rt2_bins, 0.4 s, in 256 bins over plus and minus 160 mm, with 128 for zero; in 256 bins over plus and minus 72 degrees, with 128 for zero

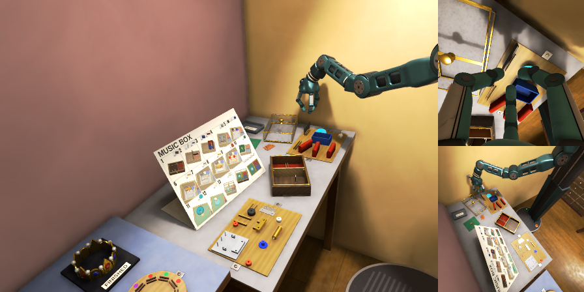R 645 -263 123, 0 -1 -100, -99 -17 0, 26, tips 0 -21 152, 19 11 153, -18 10 152. Base. Camera -16 1024 734, 63 -61 -48, -73 -67 -10

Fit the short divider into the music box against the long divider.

0 128 128 102 128 128 128 210 128 128 128 128 128 128 128 128 128 128 128 128
